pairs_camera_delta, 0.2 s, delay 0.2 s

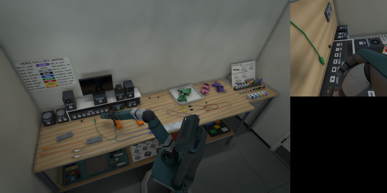R -398 202 1557, -22 14 97, -97 -11 -20, 16, tips 15 25 124, 16 69 125, 6 43 74. Base. Camera 1282, 3 -75 -66

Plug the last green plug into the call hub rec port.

position x=-95 y=+23 z=-9 rotation rx=+15.7 ry=-6.4 rz=-13.8 grip=+1 thumb thumb_x=+0 thumb_y=+0 thumb_z=+0 index index_x=+0 index_y=-1 index_z=+0 middle middle_x=+0 middle_y=+0 middle_z=+0 | base forward=+0 left=+0 turn_left=+0.0
